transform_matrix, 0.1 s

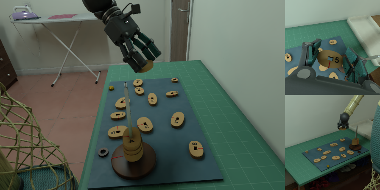R 701 -105 282, 56 -43 -71, -61 -79 0, 71. Camera 653 -638 498, 5 84 -54, 99 -9 -5
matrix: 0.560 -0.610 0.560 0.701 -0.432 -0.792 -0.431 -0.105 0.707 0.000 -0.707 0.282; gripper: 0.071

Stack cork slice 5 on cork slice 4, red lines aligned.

matrix: 0.638 -0.432 0.637 0.689 -0.306 -0.902 -0.305 -0.141 0.707 0.000 -0.708 0.318; gripper: 0.065
